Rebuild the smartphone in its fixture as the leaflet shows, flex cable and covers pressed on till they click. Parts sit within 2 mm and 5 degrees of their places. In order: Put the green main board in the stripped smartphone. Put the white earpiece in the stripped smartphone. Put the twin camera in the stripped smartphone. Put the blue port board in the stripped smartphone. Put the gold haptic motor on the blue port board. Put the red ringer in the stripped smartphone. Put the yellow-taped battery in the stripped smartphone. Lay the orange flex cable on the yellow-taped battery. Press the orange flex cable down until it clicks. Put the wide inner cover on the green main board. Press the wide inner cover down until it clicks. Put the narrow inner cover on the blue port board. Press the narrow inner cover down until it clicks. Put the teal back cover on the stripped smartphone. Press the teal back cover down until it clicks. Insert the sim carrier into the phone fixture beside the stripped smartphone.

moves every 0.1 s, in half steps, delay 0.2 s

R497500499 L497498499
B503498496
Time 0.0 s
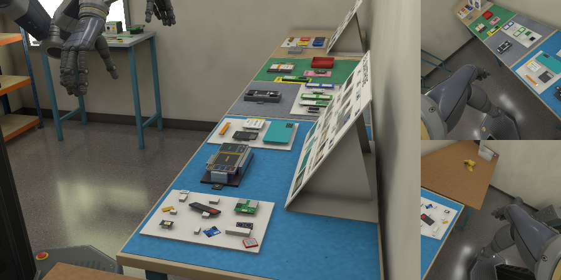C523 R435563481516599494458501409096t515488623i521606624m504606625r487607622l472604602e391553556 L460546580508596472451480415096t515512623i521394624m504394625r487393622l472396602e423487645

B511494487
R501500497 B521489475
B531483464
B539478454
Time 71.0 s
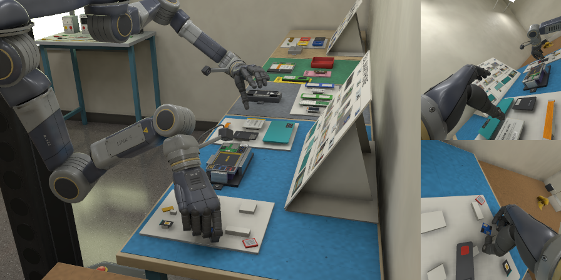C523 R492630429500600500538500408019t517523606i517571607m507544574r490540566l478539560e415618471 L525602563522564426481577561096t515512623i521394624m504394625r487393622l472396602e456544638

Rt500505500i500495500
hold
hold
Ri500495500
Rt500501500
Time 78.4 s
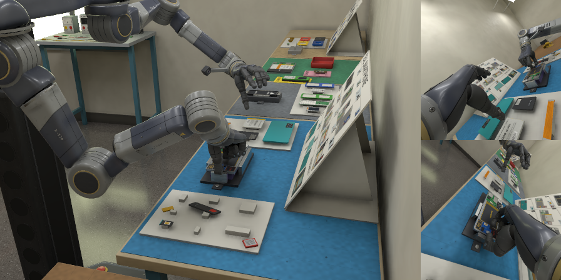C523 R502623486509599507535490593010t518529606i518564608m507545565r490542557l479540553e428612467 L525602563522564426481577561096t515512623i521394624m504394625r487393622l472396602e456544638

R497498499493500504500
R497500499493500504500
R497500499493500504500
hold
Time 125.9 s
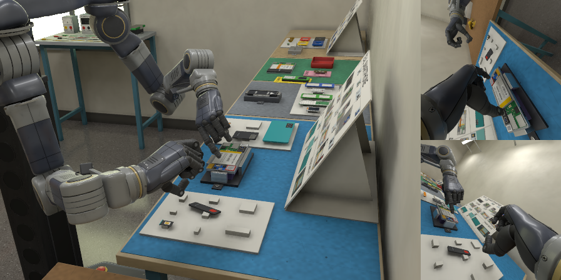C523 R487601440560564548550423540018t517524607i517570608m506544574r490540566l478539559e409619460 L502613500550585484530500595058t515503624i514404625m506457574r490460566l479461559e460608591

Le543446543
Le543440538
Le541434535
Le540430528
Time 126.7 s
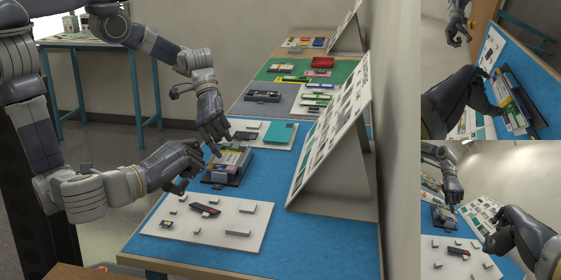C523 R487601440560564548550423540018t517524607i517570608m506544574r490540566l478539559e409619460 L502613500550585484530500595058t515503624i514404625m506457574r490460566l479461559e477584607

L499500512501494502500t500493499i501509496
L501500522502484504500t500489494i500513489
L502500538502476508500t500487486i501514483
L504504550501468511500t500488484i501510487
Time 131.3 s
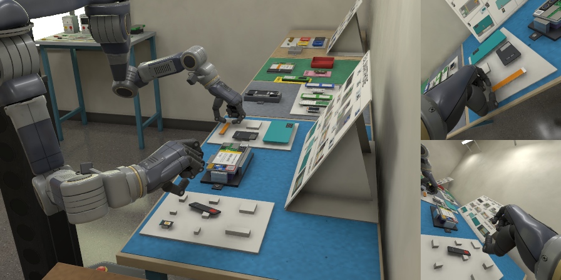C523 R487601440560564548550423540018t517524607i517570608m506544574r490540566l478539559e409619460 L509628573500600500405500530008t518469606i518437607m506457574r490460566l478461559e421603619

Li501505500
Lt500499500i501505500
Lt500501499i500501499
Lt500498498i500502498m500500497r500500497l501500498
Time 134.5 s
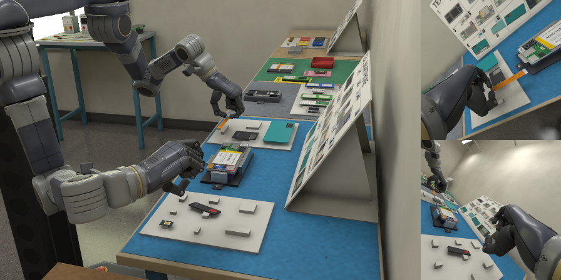C523 R487601440560564548550423540018t517524607i517570608m506544574r490540566l478539559e409619460 L508616550502600499404502529002t518466606i519443608m507456564r490459558l479460553e443603616

L490500389499498498500e579496423
L491500394498498496500e571492421
L490500405e558490426
L494512438
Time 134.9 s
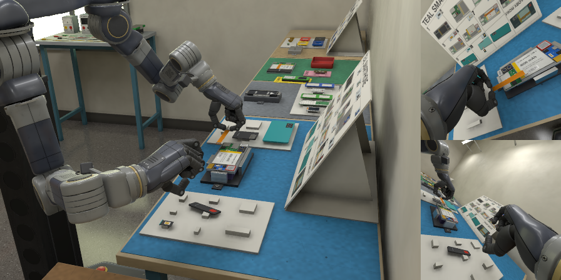C523 R487601440560564548550423540018t517524607i517570608m506544574r490540566l478539559e409619460 L507616526503600499404503526002t518466606i519443608m507456564r490459558l479460553e462603601

L496524471499500498500
L495522491
L497512499
hold
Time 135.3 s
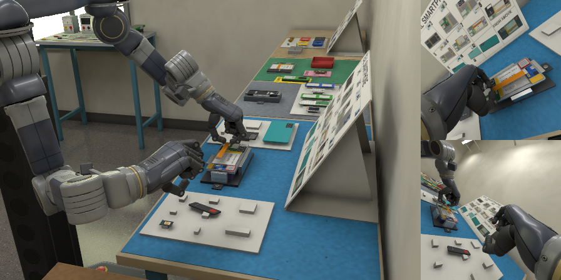C523 R487601440560564548550423540018t517524607i517570608m506544574r490540566l478539559e409619460 L506619512505600499403505525002t518466606i519443608m507456564r490459558l479460553e469602590

hold
L498500501
hold
hold
hold
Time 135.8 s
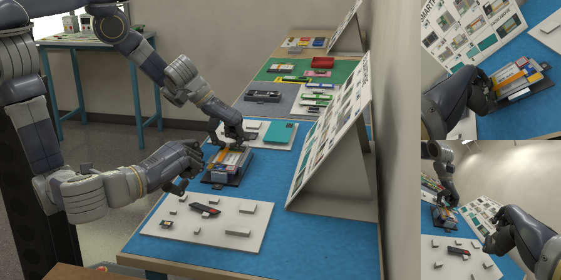C523 R487601440560564548550423540018t517524607i517570608m506544574r490540566l478539559e409619460 L506621511505600498403505525002t518466606i519443608m507456564r490459558l479460553e468603590

L499502503
L499506503501500502500
L499508503
L498506501
hold
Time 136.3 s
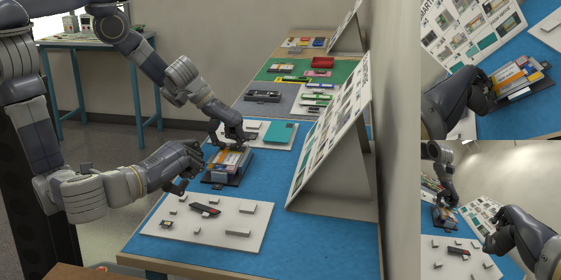C523 R487601440560564548550423540018t517524607i517570608m506544574r490540566l478539559e409619460 L506622512504600499403504525002t518466606i519443608m507456564r490459558l479460553e468604591

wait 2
L498500501t500498499i500502499
Lt499500500i500501500
Lt500502500i500498500
Lt500503500i500497500
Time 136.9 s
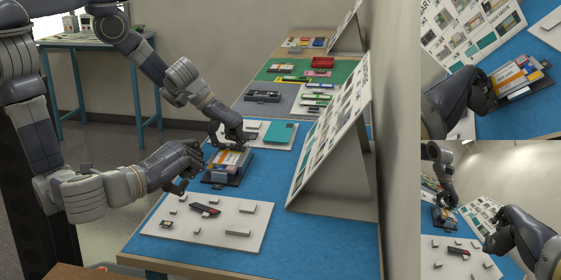C523 R487601440560564548550423540018t517524607i517570608m506544574r490540566l478539559e409619460 L506623512504600499403504525002t518466606i519443608m507456564r490459558l479460553e467604591

Lt500504500i499494500m500500501r500500501l500500501
Lt500502500m500501505r500501504l500501502
Lm500500506
Li500499499m500500506r500500504l500500502
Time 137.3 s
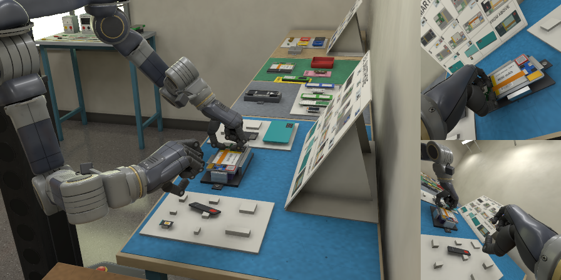C523 R487601440560564548550423540018t517524607i517570608m506544574r490540566l478539559e409619460 L506623512504600499403504525006t518469606i518439608m507456565r491459558l479460554e467604591

L498494501m500500505r499499503l500500502
L498486501r499499503
L498478501r500500502l500500502
L498472501r500500502l500500502
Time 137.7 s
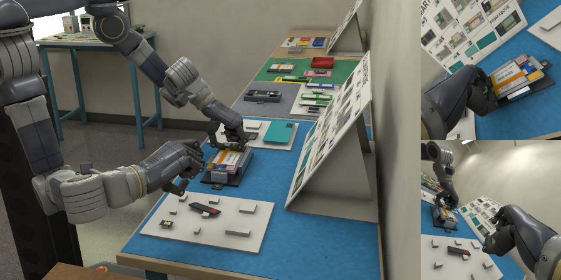C523 R487601440560564548550423540018t517524607i517570608m506544574r490540566l478539559e409619460 L506622512504600499403504525008t518470606i518436608m507456572r490460563l479461556e467604591

L498476501
Lm500500501r500500501l500500501
hold
hold
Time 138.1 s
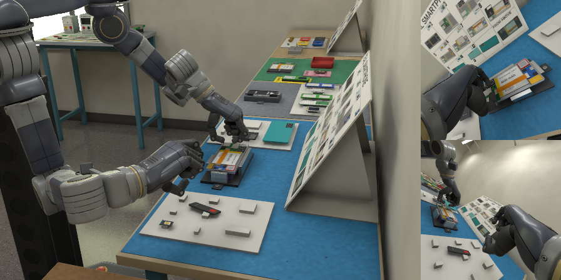C523 R487601440560564548550423540018t517524607i517570608m506544574r490540566l478539559e409619460 L506617512504600499403504525008t518470606i518436608m507456574r490459566l479461559e470602589

L497500495t500495500i500505500
L494500489500502500500
L492502486501502502500
L493502483501502502500i501504500e514492488
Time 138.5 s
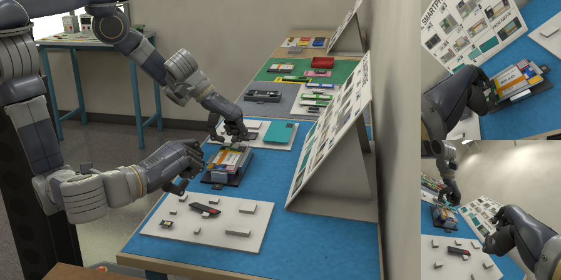C523 R487601440560564548550423540018t517524607i517570608m506544574r490540566l478539559e409619460 L506617511504600499403504526005t518467606i518439608m507457574r490459566l478461559e470602589

L492502477501502502500t500499500
L491504475501502502500t500499500i500503500
L489504476501504502500t500498500
L489502476501504502500t500499499i500502499
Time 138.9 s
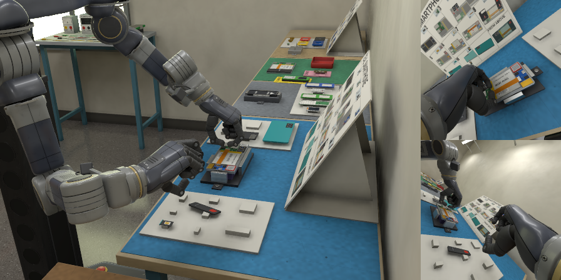C523 R487601440560564548550423540018t517524607i517570608m506544574r490540566l478539559e409619460 L505618506502600499404502527000t518464606i519443608m507457574r490459566l478461559e473601586

L491504480499502503500t501493496i502509496m500500497r500500498l501499499
L495508487t500500499i500502499m499500500r500501500l501500500
L497508495t501494497i501505497m500500498r500500498l500500499
L497508499t499501502i499496502m500500502r500500501l500500501
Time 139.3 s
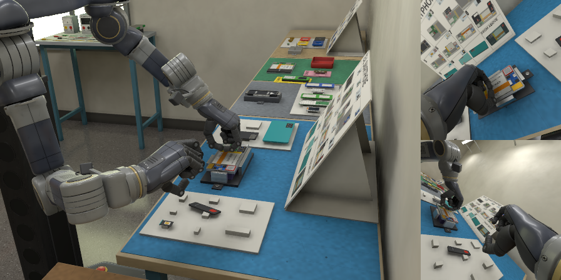C523 R487601440560564548550423540018t517524607i517570608m506544574r490540566l478539559e409619460 L503619501500600500404501529000t518461604i520449606m507457573r490459565l479461559e475600581

L498510501i499496502m500500501
L498510501
L499510503
L499510503
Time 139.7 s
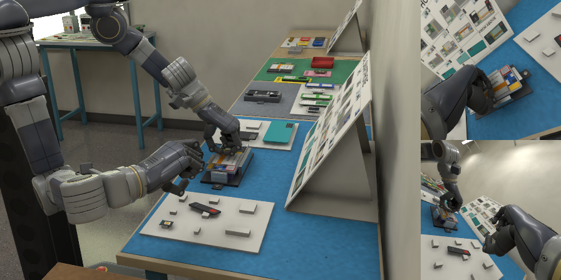C523 R487601440560564548550423540018t517524607i517570608m506544574r490540566l478539559e409619460 L503621501500600500404501529000t517461606i519445607m506457574r490460566l479461559e474601581

L498510501
L496514502
hold
hold
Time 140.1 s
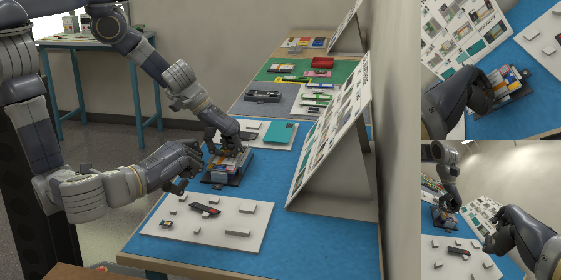C523 R487601440560564548550423540018t517524607i517570608m506544574r490540566l478539559e409619460 L503623501501600499404501529000t517461605i519445607m506457574r490460566l479461560e473602582

L498496501t501499500i500501500r500500499
L498480501t501501501i500499501e518486495
L498468501t500504501i499496501r499500500
L496464502t500507501i499493501r500500501
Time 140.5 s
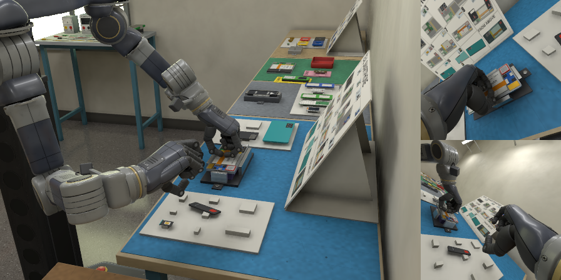C523 R487601440560564548550423540018t517524607i517570608m506544574r490540566l478539559e409619460 L503622501500600499404501529000t518461605i519445607m506457574r490460566l479461560e473602581

L496474502
L498486501
hold
hold
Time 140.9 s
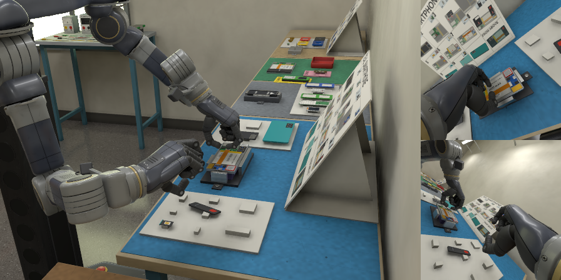C523 R487601440560564548550423540018t517524607i517570608m506544574r490540566l478539559e409619460 L503616501501600499404501529005t518467606i518439608m506457574r490460566l479461560e476599580

hold
hold
hold
L499498503
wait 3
L504500516500514500500t499508500i499492500
L510502531500530500500t498516501i498484500
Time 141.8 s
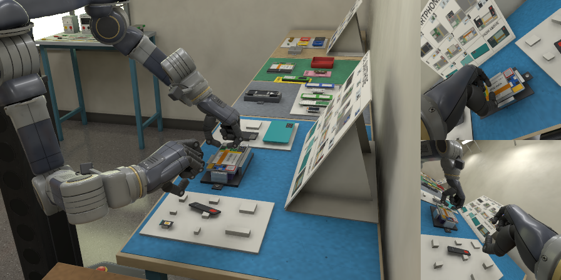C523 R487601440560564548550423540018t517524607i517570608m506544574r490540566l478539559e409619460 L503616501500600500404501529005t518468606i518438608m506457574r490460566l479461560e476599580

L516504546500544500500t497516505i498482505
L520504555500554500500t498513505i498488505e469494587
L523502560500558500500
L523502560500560500500
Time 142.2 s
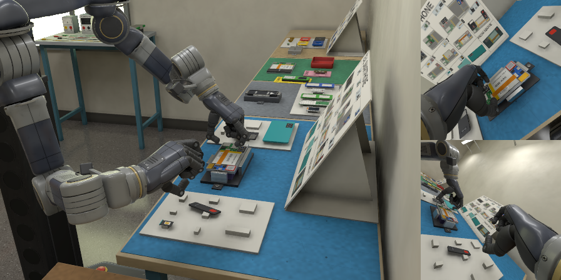C523 R487601440560564548550423540018t517524607i517570608m506544574r490540566l478539559e409619460 L506617510500600500418500557032t515485611i516419612m506457574r490460566l479461560e471599595

L523504560500560500500t500501500
L522504558500558500500
L522502558500558500500
L522502558500560500500
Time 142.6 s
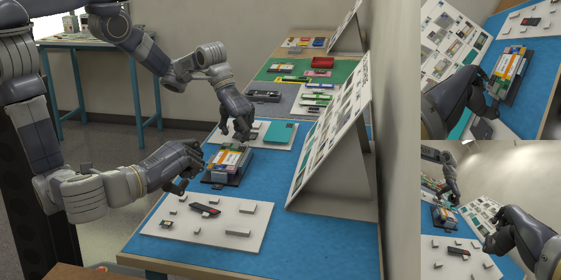C523 R487601440560564548550423540018t517524607i517570608m506544574r490540566l478539559e409619460 L512618523500600500451500587036t515488612i515418613m506457574r490460566l479461560e465595609

L522504558500560500500
L522504558499560498500
L522502558499560498500
L520504555500558500500
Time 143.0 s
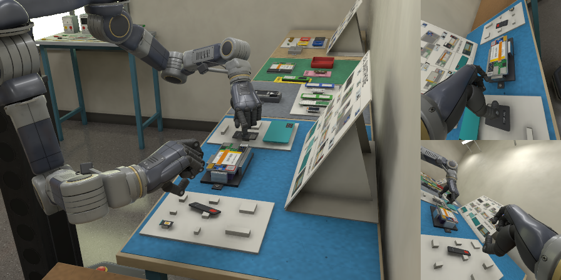C523 R487601440560564548550423540018t517524607i517570608m506544574r490540566l478539559e409619460 L516619535500600500488500599036t515488612i515418613m506457574r490460566l479461560e465591614

L516514542500546500500
L511522528502532499500e518484495
L504522516502516499500e510492497
L500520504
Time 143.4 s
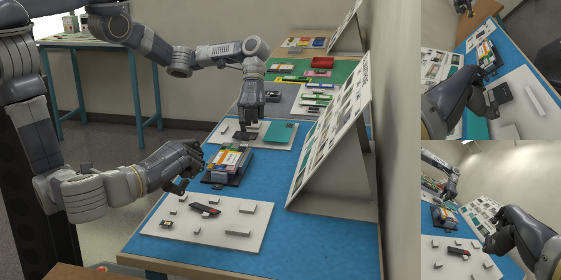C523 R487601440560564548550423540018t517524607i517570608m506544574r490540566l478539559e408619460 L520621545500600499525501597036t515488612i515418613m506457574r490460566l479461560e470586614

L497514499
L497508499
hold
hold
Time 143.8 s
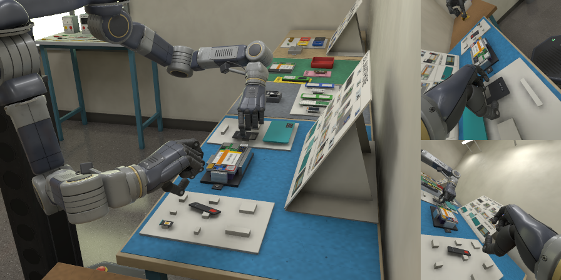C523 R487601440560564548550423540018t517524607i517570608m506544574r490540566l478539559e408619460 L521625546500600499529500596036t515488612i515418613m506457574r490460566l479461560e470586614

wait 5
L499506498500502500500
L499512498
L497514499
L497510499
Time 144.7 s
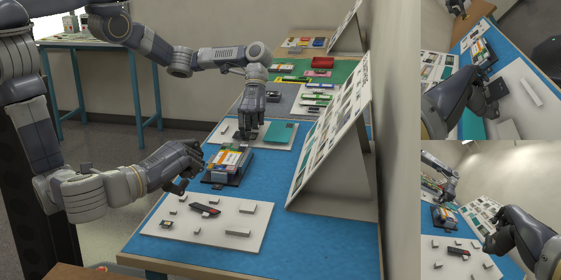C523 R487601440560564548550423540018t517524607i517570608m506544574r490540566l478539559e408619460 L521626546500600500530500595036t515488612i515418613m506457574r490460566l479461560e470586613

L497506499
hold
hold
hold
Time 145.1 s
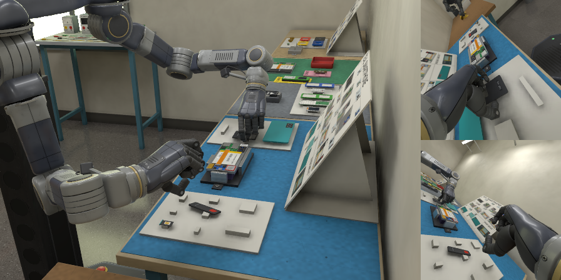C523 R487601440560564548550423540018t517524607i517570608m506544574r490540566l478539559e408619460 L521628546500600500530500595036t515488612i515418613m506457574r490460566l479461560e470587613

Lt501495495i501505495
hold
Lt501496496i501504496
Lt499500500i500499500
Lt500498501i500502501m500500498r500500498l500500499
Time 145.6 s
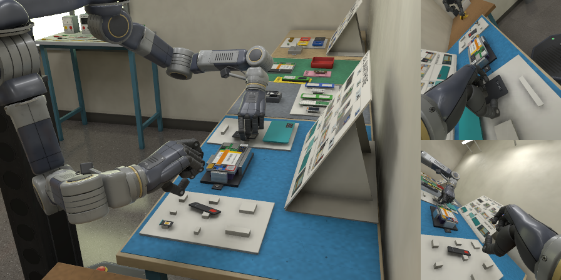C523 R487601440560564548550423540018t517524607i517570608m506544574r490540566l478539559e408619460 L521628546500600500530500595030t516484607i516422609m506457574r490460566l479461560e470587613

Lt500497500i500503500m500500497r500500497l501500497
L498494501t500496499m500500497r500500497
L498490501m500500497r500500497l501500497
L498482501m500500497r500500497
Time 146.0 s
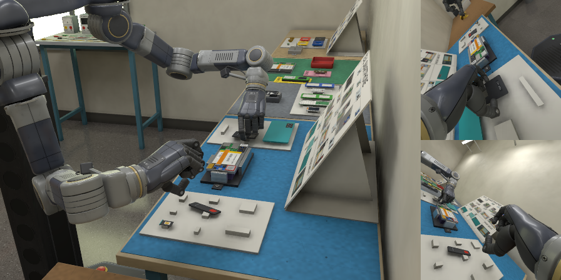C523 R487601440560564548550423540018t517524607i517570608m506544574r490540566l478539559e408619460 L521628546500600500530500595029t516484608i516423609m506456572r490460564l479461558e470587613

L497476499m500500497r500500497l500500498
L497480499m500500497r500500497l500500498
Lm500500497l500499498
Lt501496499i501504498m500500497r500499498l500499498
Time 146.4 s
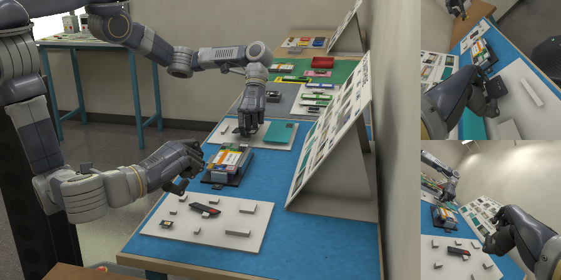C523 R487601440560564548550423540018t517524607i517570608m506544574r490540566l478539559e408619460 L521624546500600500530500595029t516483608i516422609m506456568r490460561l479461555e470586613

L498498501
hold
Lm500499499l501501500
hold
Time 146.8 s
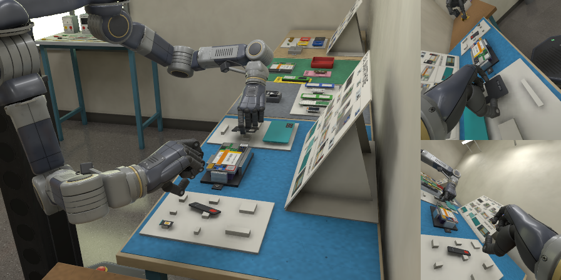C523 R487601440560564548550423540018t517524607i517570608m506544574r490540566l478539559e408619460 L521624546500600500530500595029t516484608i516423608m506456565r491459558l479460553e471586613

hold
Ll501500501
Lt500495499
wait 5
L499474498
L495454491e517476502
L484460458504498500500
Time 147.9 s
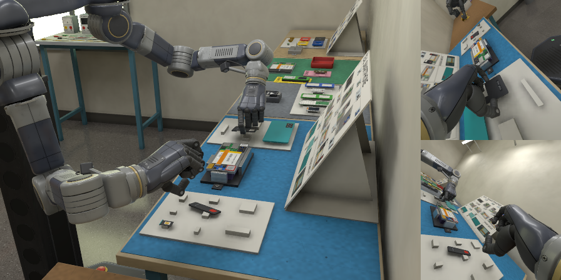C523 R487601440560564548550423540018t517524607i517570608m506544574r490540566l478539559e408619460 L521624546500600500530500595029t516484608i516423608m506455564r491459559l480460553e471586613

L474476426509498500500
L466488407512498501500
L466496403512498501500e542486452
L466500407511498499500e542484448
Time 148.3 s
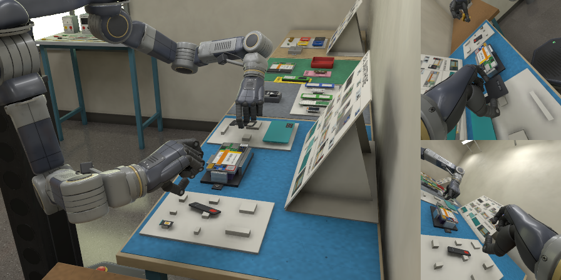C523 R487601440560564548550423540018t517524607i517570608m506544574r490540566l478539559e408619460 L518616538500600503529497596029t516484608i516423608m506455564r491459559l480460553e475582611

L470502419509498500500e535488447
L480510445506498499500
L489520476
L494518494
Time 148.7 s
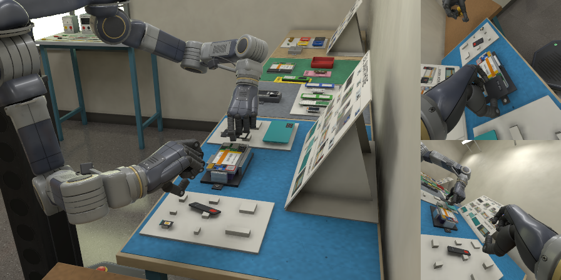C523 R487601440560564548550423540018t517524607i517570608m506544574r490540566l478539559e409619460 L512616518500599512528489595029t516484608i516423608m506455564r491459559l480460554e484579600

L498510501
L499504503
hold
hold
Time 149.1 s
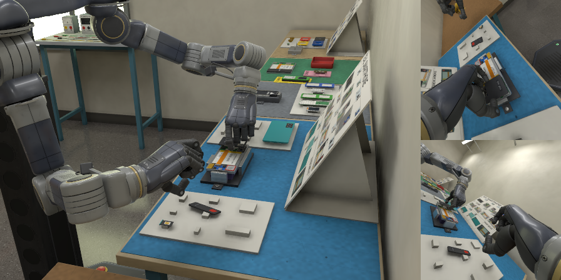C523 R487601440560564548550423540018t517524607i517570608m506544574r490540566l478539559e409619460 L511620514500599513527487595029t516484608i516423608m506455564r491459559l480460553e485580597

hold
L498502501
L498506501
L498508501
L498506501
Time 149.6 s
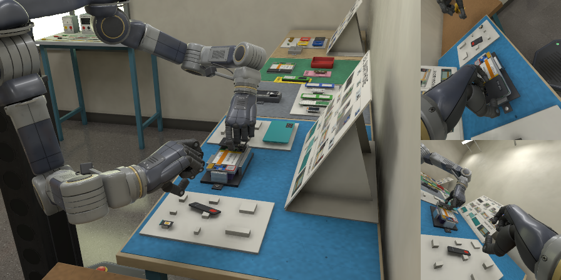C523 R487601440560564548550423540018t517524607i517570608m506544574r490540566l478539559e409619460 L511620515500599513527488595029t516484608i516423608m506455564r491459559l480460554e485581598

hold
hold
hold
Lt500498500i500502500
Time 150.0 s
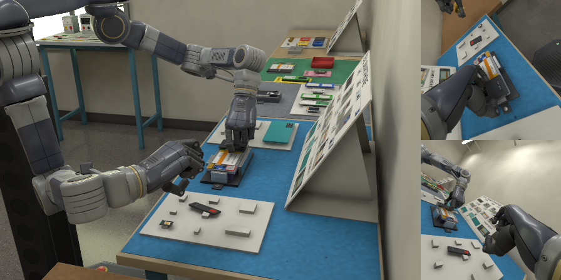C523 R487601440560564548550423540018t517524607i517570608m506544574r490540566l478539559e409619460 L511622515500599513527488595029t516484608i516423608m506455564r491459559l480460554e484582598

Lt499500500i500501500
Lt500502500i500498500
Lt499503501i499497502
Lt499504503i499496505
Lt499504505i499494508m500501503r500500502l500500502
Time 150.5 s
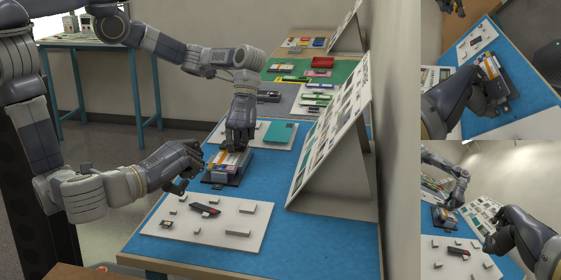C523 R487601440560564548550423540018t517524607i517570608m506544574r490540566l478539559e409619460 L511621515500599513527488595031t516485608i516422608m506455564r491459559l480460554e484582598

Li499493507m500501506l499500503
L500506500501500502500i499492506m500501507l500500503
L500502500i499490505m500500506r499500502l500500504
L498492501i498489504m500500504l500501502
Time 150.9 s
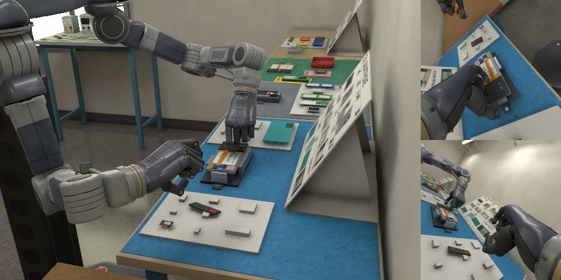C523 R487601440560564548550423540018t517524607i517570608m506544574r490540566l478539559e409619460 L511620515500599512527489595035t515489613i516422613m506457568r491459561l479461556e484581598

L497478499i498489503r500500502l500500502
L497464499r500500502
L496464502i500503497m500500501r500500502
L496480502i501506496r500500502l500500501
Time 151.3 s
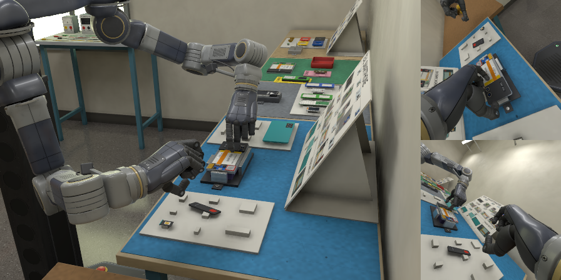C523 R487601440560564548550423540018t517524607i517570608m506544574r490540566l478539559e409619460 L511617514499599512528488595040t515489613i514411618m506457573r490459563l479461559e485580597

Lr500500502
hold
Lr500501501
hold
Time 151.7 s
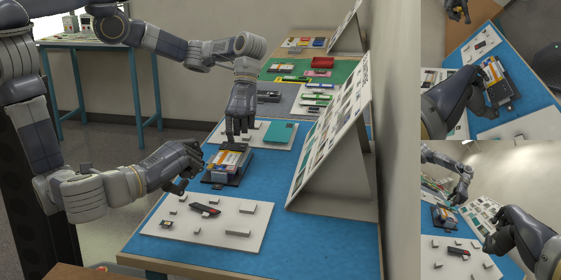C523 R487601440560564548550423540018t517524607i517570608m506544574r490540566l478539559e408619460 L511613514499599513528488595038t515489613i515417614m506457574r490459565l478461560e486578597

Lt501500500
Lt514493503i500491502m500500506r500500501
Lt540474500i502475503m498489531r499500517l500501506
Lt553453488i507454492m497447550r496473548l496492530
Lt541437471i508453482m498403528r493421546l487457543
Lt509435463i509469482m500404494r494402514l478427525
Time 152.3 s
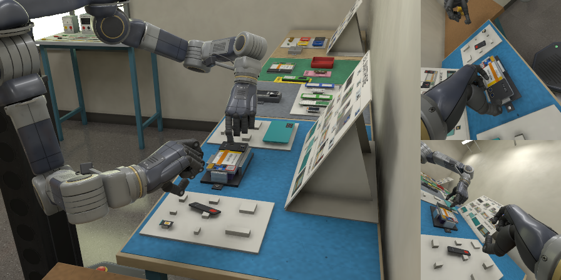C523 R487601440560564548550423540018t517524607i517570608m506544574r490540566l478539559e409619460 L511613514499599513528488595035t532482616i515406617m506456586r490461571l478461561e486578597

Lt488451469m502443476r496425483l484431498
Lt486475483m501489492r500477488l494466488
Lt492496499i498510510m500505504r500497497l499489491
Lt495515511i491539526m499543520r501520511l500504502
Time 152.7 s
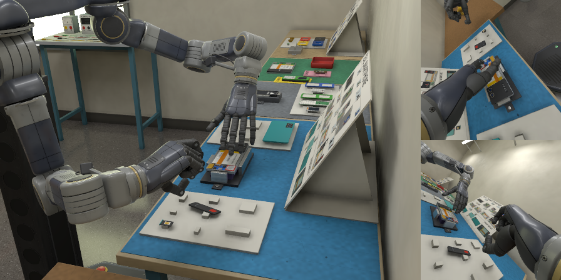C523 R487601440560564548550423540018t517524607i517570608m506544574r490540566l478539559e409619460 L511613514499599513528488595036t569406578i525359599m504352607r483366608l459394599e486578597

Lt487529515i490570528m500587502r504569509l507538512
Lt475540509i495576515m502592465r506592476l517571493
Lt467540496i500555501m503557453r506569451l517565466
Lt475529492r503527458l506535460
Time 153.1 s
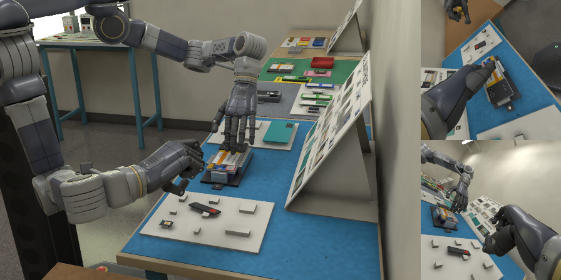C523 R487601440560564548550423540018t517524607i517570608m506544574r490540566l478539559e409619460 L511613514499599513528488595000t556413585i517396624m503400626r484391618l460397599e486578597

Lt487515494l505508477
Lt494505497m500501494r500501494l503500494
L498498501497498499500t497501499i500503499m500500495r500500495l501500495
L497500504488488502500t498502499l501499496e484514520
